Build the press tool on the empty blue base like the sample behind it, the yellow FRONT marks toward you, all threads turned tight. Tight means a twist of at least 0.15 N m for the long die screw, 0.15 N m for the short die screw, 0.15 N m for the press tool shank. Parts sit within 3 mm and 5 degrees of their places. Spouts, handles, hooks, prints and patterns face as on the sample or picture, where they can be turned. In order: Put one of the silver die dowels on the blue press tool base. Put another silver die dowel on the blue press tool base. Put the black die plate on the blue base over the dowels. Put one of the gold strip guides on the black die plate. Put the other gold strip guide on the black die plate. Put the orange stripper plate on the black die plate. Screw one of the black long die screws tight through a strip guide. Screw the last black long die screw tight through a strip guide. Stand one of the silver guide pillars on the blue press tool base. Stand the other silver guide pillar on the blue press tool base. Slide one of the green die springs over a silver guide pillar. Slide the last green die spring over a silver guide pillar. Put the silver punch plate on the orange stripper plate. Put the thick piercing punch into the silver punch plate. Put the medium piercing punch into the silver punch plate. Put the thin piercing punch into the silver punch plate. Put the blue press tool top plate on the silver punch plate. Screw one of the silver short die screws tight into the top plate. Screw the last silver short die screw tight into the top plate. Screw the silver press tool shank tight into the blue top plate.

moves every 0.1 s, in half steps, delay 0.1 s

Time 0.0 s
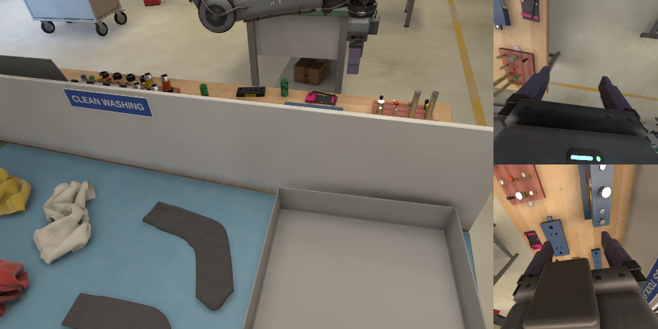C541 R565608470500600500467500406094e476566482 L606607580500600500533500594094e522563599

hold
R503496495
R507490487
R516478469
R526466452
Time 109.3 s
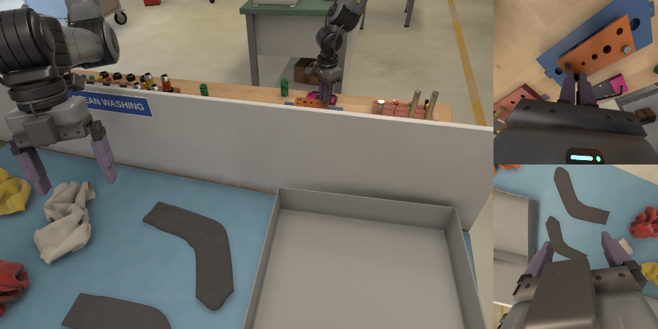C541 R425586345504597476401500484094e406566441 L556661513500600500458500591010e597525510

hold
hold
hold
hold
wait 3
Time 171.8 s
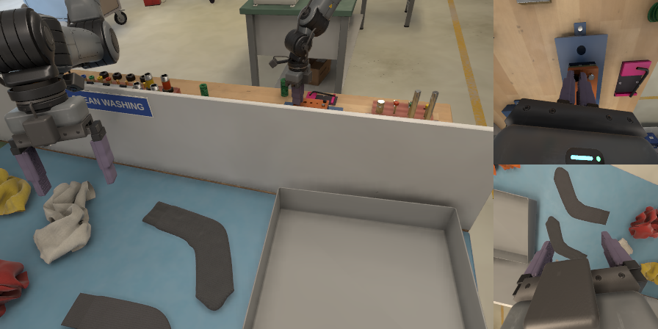C541 R425586345504597476401500484094e406566441 L531662514500600500559500581011e586536530

L500500500500594500500
L500500500500606500500
L500500500500608500500e509502473
L500500500500608500500
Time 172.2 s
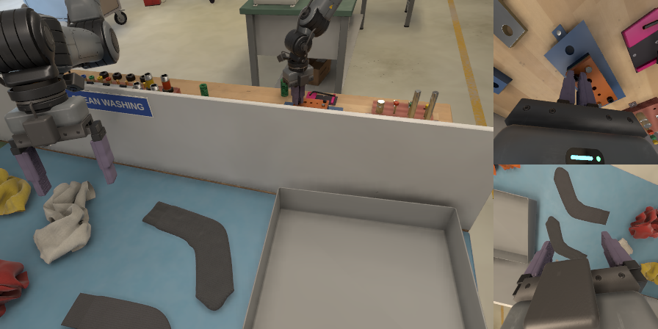C541 R425586345504597476401500484094e406566441 L531662514500600500596500529011e587536526

L500500500500608500500
L500500500500608500500
L500500500500608500500
L500500500500608500500
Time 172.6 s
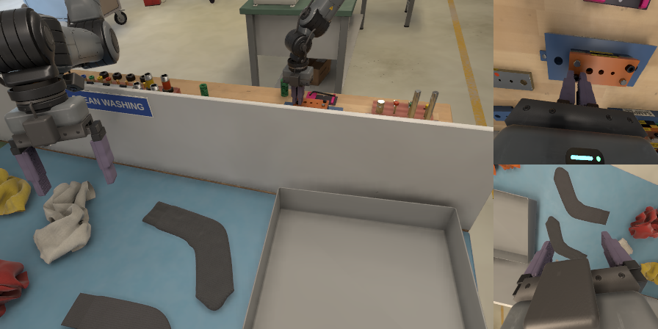C541 R425586345504597476401500484094e406566441 L531662514500600500586500449011e588537521

L500500500500610500500e505502473
L500500500502608499500
L500500500502608499500
L500500500500608500500
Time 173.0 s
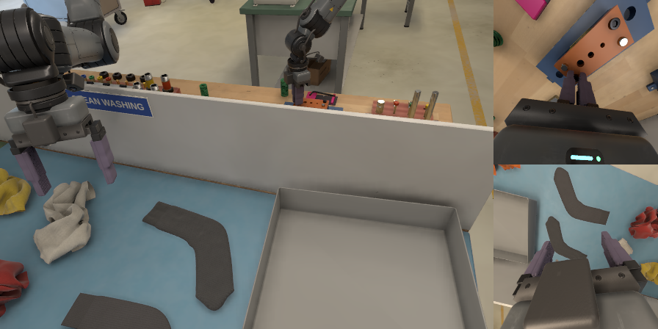C541 R425586345504597476401500484094e406566441 L531662514500600500521500402011e589537516

L500500500501608502500
L500500500501608502500
L500500500500604500500
L500500500500580500500e501504476
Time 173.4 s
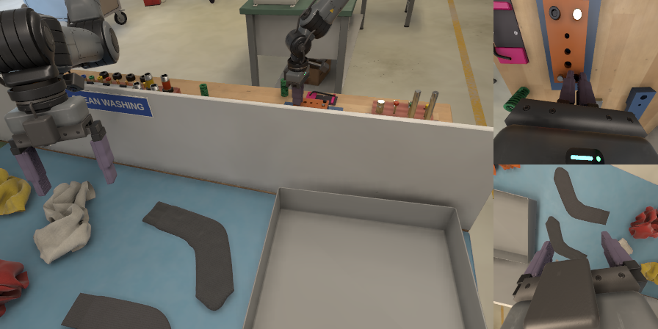C541 R425586345504597476401500484094e406566441 L531662514500600500443500418011e590538512

L500500500500554500500
L500500500500538500500
L500500500500534500500
L500500500500534500500
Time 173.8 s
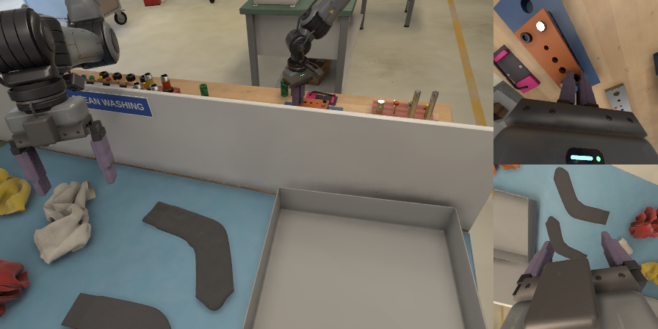C541 R425586345504597476401500484094e406566440 L531662514500600500412500453011e590538508

L500500500500534500500
L500500500500534500500
L500500500500534500500
L500500500500534500500
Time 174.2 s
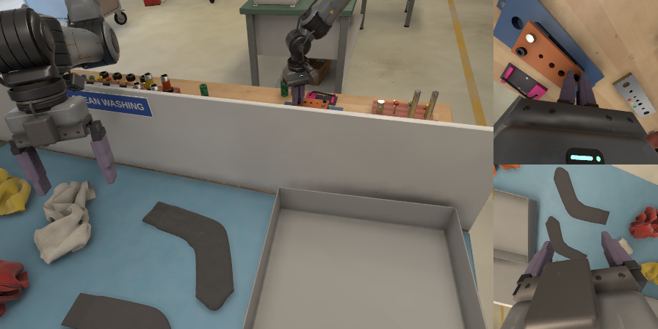C541 R425586345504597476401500484094e406566440 L531662514500600500403500476011e590538507

L500500500500534500500
L500500500500534500500
L500500500500534500500
L500500500500536500500
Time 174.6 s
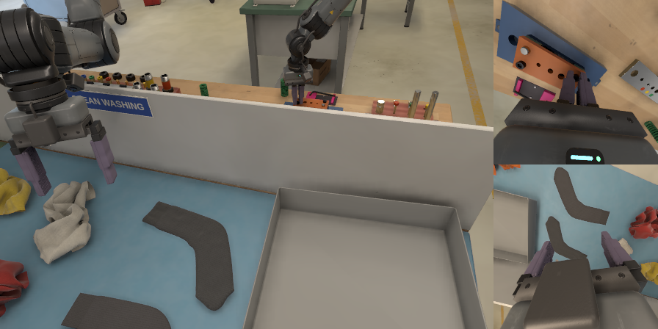C541 R425586345504597476401500484094e406566440 L531662514500600500400500500011e590539505

L500500500500532500500
L500500500500520500500
hold
hold
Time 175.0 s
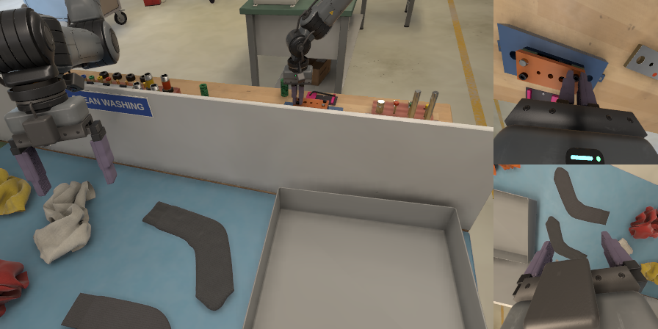C541 R425586345504597476401500484094e406566440 L531662514500600500402500521012e590539504

L500500500500502500510
L500500500500502500505
hold
hold
hold
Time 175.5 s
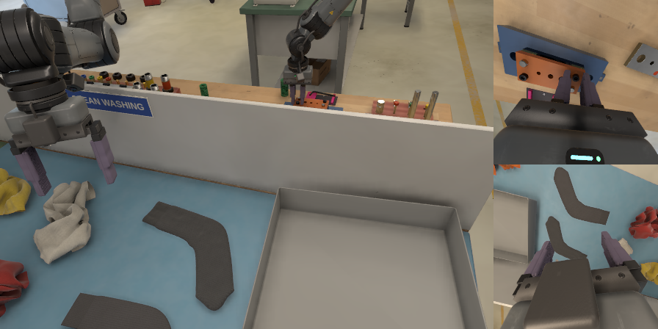C541 R425586345504597476401500484094e406566440 L531662514500600500402500522022e590539504

hold
hold
hold
L500488500
L506474498500498500500
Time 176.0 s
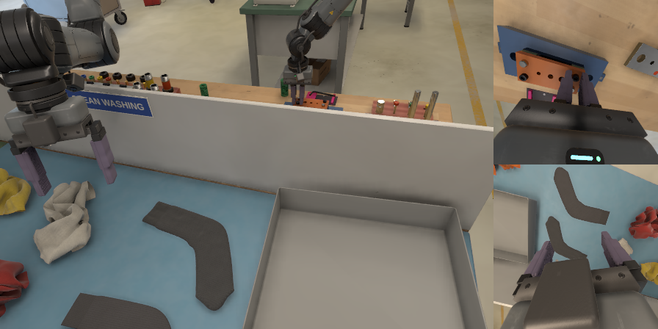C541 R425586345504597476401500484094e406566440 L531662514500600500402500522017e590539504

L531468491500490500500
L562470482500482500513
L584472477500478500500
L594476474500474500500
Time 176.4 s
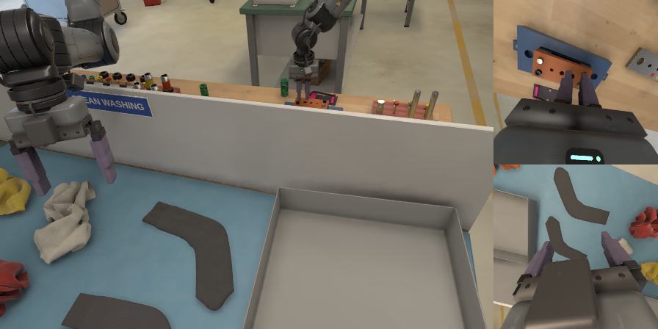C541 R425586345504597476401500484094e406566440 L538656512500600500401500515017e595530506

L597478471500472500500
L599478470500470500500
L602480471500470500500
L602480471500472500500
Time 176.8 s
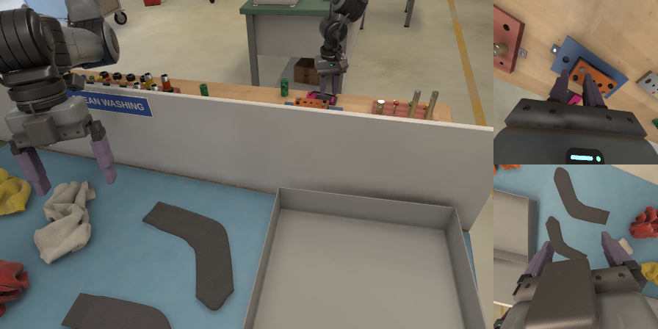C541 R425586345504597476401500484094e406566440 L559650506500600500400500494030e600515509

L600478472500472500500
L599478470500470500500
L600480472502470499500
L600480469500472500500
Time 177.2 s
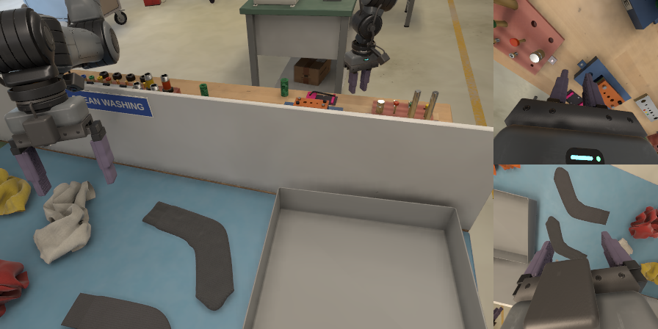C541 R425586345504597476401500484094e406566440 L582646499500600500404500472030e602503512

L600478469500472500500
L600478472500472500500
L596482473500472500500
L590486475500474500500
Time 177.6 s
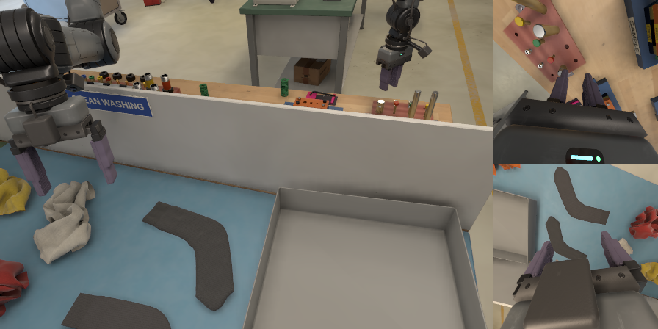C541 R425586345504597476401500484094e406566440 L604641493500600500413500451030e603498514

L571492477500480500500
L552498485502486499500
L534504488502490499500
L521508494500494500500
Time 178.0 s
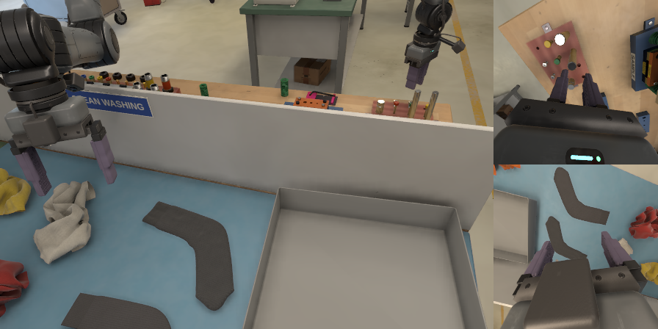C541 R425586345504597476401500484094e406566440 L620639488500600500422500438030e603500512

L510508497
hold
L500502500
hold
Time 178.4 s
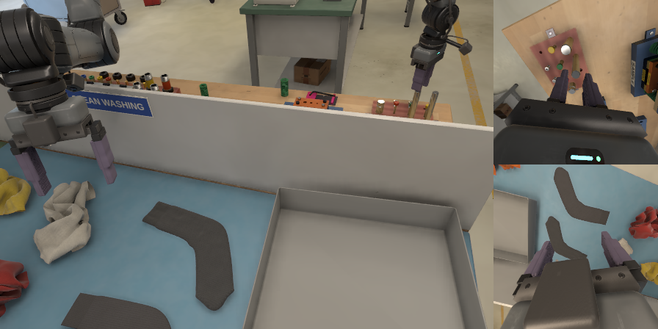C541 R425586345504597476401500484094e406566441 L623640487500600500423500436030e603502511

hold
hold
L500512500
L500526500
L497542500
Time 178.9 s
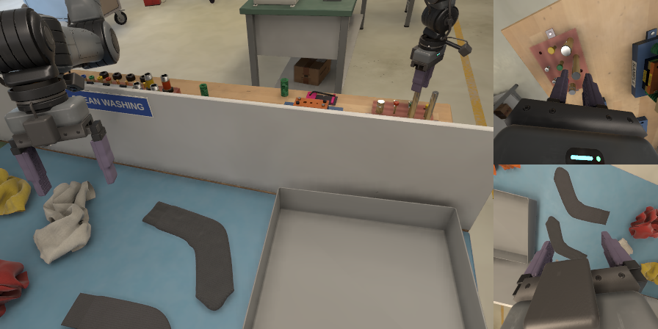C541 R425586345504597476401500484094e406566440 L623642487500600500423500436030e603503511

L498554501
L500562500e491552466
L500560500
L502552496
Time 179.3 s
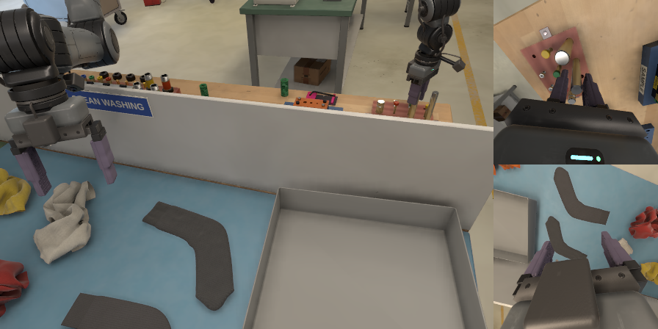C541 R425586345504597476401500484094e406566440 L623654487499600500423500436030e601512505

L500544503
L498530501
L500518500
L503510500
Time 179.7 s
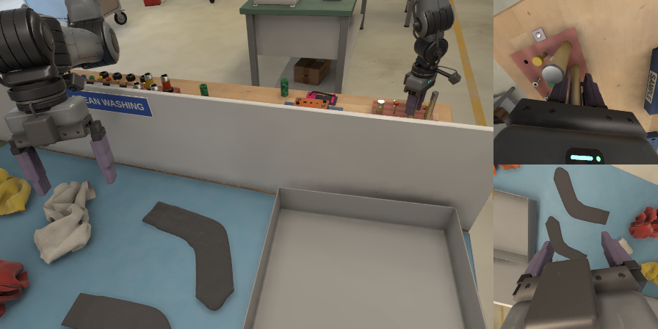C541 R425586345504597476401500484094e406566440 L623663487500600500423500436030e599522501

L501506502
hold
hold
L502500499499498498470
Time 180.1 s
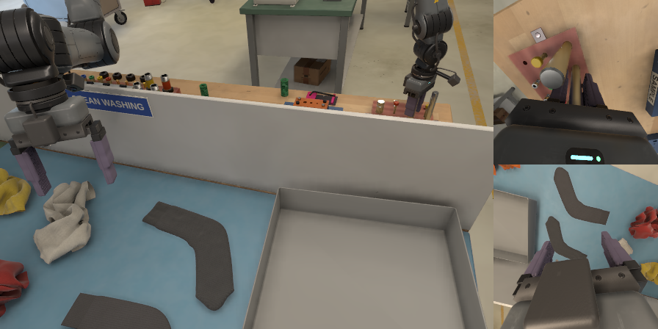C541 R425586345504597476401500484094e406566440 L623664487500600500423500436030e598523500

hold
L500500500500500500500
hold
hold
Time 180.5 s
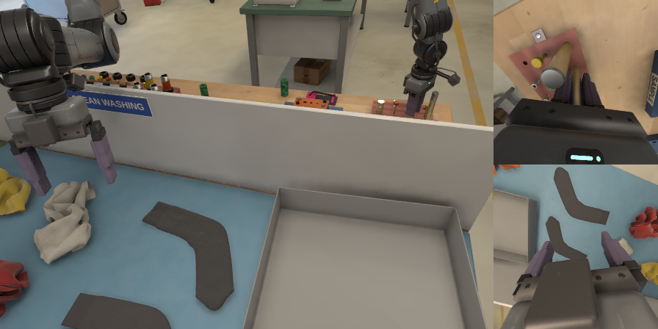C541 R425586345504597476401500484094e406566440 L623664487500600500424500435018e598523500

hold
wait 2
L500486500
L500470500
L502448499
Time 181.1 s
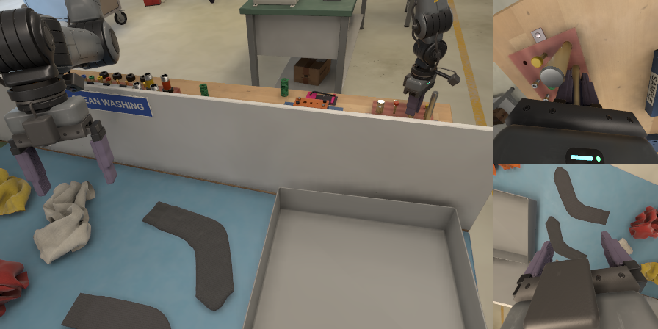C541 R425586345504597476401500484094e406566440 L623663487500600500424500435018e598522501

L498432501
L487424506500498500500
L469430512500494500500
L444450519500492500500
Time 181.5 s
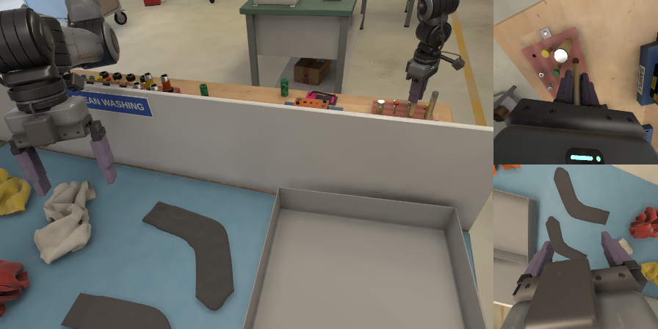C541 R425586345504597476401500484094e406566440 L622649488501600500424501435018e602509507

L419470526501488502500
L404484530498486501500
L401492533498484501500
L400496535501484502500
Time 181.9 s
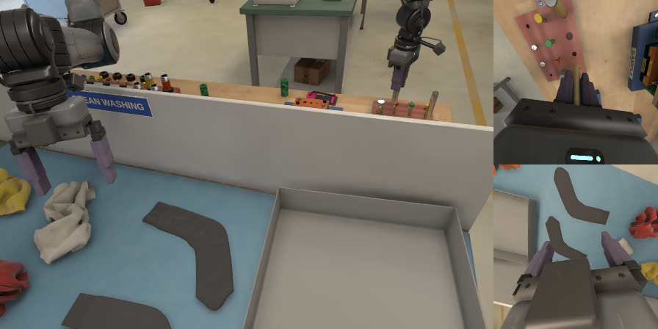C541 R425586345504597476401500484094e406566440 L605642493501600500430500429018e603499513

L399496534500486500500
L399496534500486500500
L398496535501484502500
L399496534498484501500
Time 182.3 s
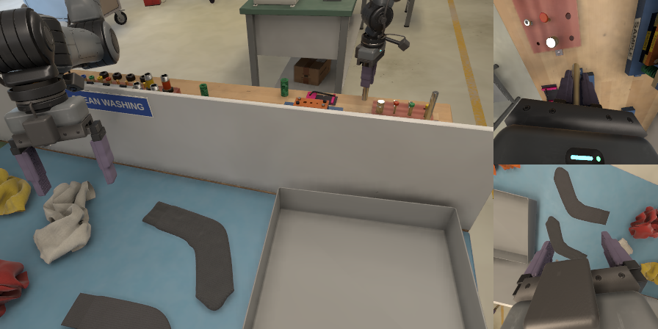C541 R425586345504597476401500484094e406566440 L583641501501600500439501421018e602499515

L399496534498486501500
L398496535501486502500
L396496534501484502500
L398496535500484500500
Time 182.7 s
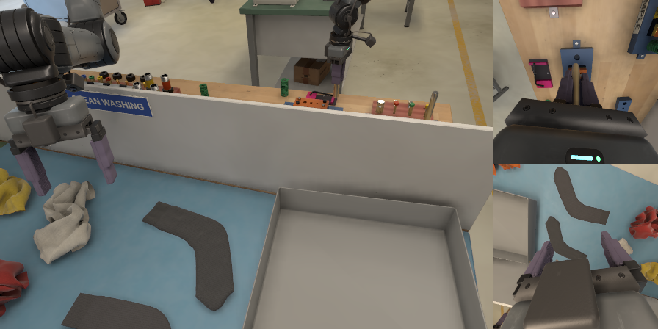C541 R425586345504597476401500484094e406566440 L561640508500600500448500414018e602505513

L399498534500486500500e485566484
L401506533500486500500e478580482
L406516529500486500500e470590485
L421534529500488500500
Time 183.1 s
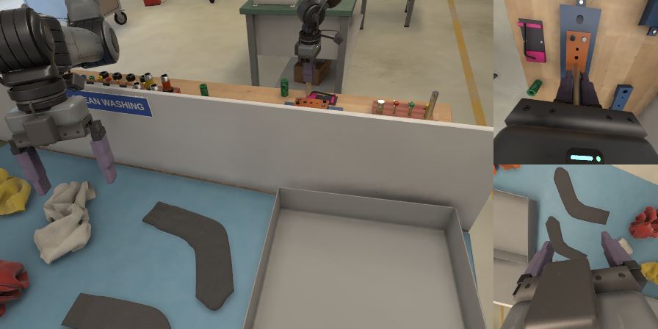C541 R425586345504597476401500484094e406566441 L538641515500600500459500409018e599519510

L441552522500490500500
L463554511
L481544505
L494530502
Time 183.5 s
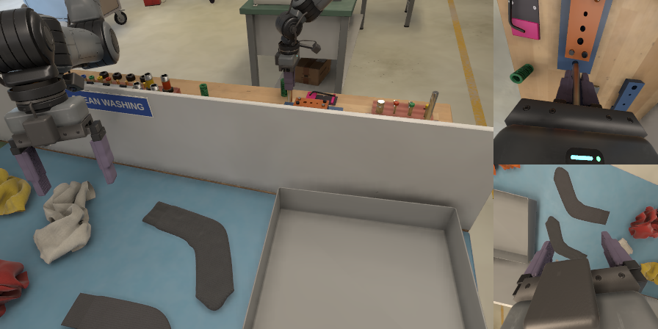C541 R425586345504597476401500484094e406566440 L524651520501600500466500406018e591537508

L498520501
L500510500
L502504499
L502500499500498500500
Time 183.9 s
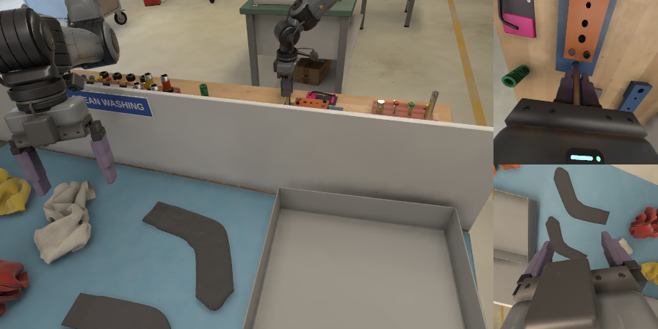C541 R425586345504597476401500484094e406566440 L523656520500600500465500406018e588541508

hold
hold
hold
L500504500
L500510500
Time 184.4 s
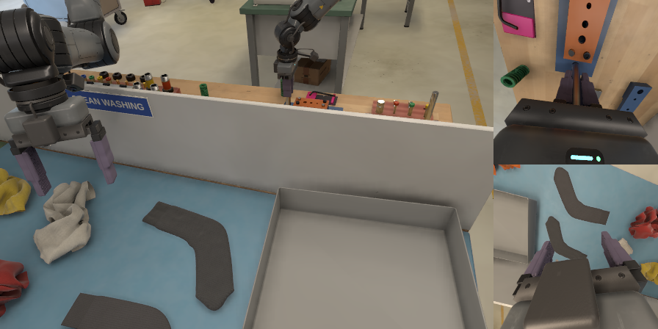C541 R425586345504597476401500484094e406566440 L524656520500600500466500406018e588541508

L500510500
L500508500
L500504500
L500502500
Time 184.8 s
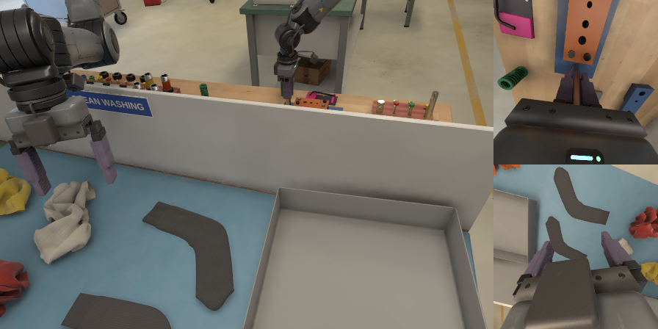C541 R425586345504597476401500484094e406566440 L524658520500600500466500406018e588542508

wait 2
L500508500
L500512500
L500516500
L502518499
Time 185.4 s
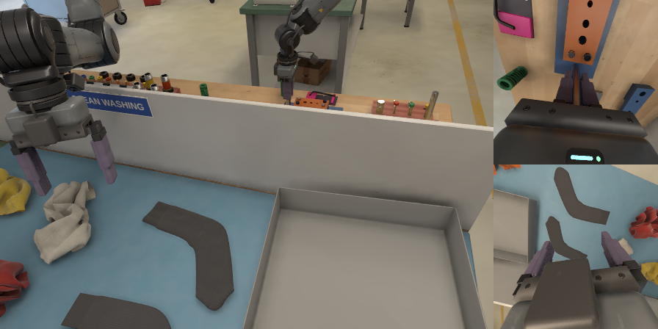C541 R425586345504597476401500484094e406566440 L524659520500600500466500406018e587542508

L502518499
hold
hold
L502522499
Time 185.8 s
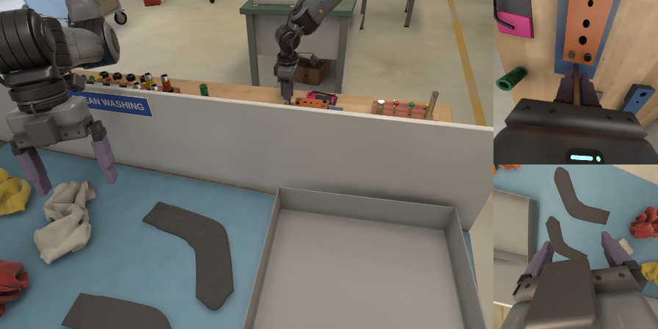C541 R425586345504597476401500484094e406566441 L524659520500600500466500406018e587543508

L503528498
L502532496
L502536496
L502538496
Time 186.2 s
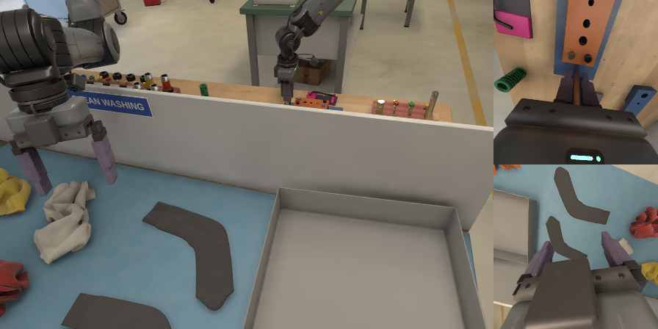C541 R425586345504597476401500484094e406566441 L524661520500600501466501406018e587543507

L502536496
L502532496
hold
L503530495
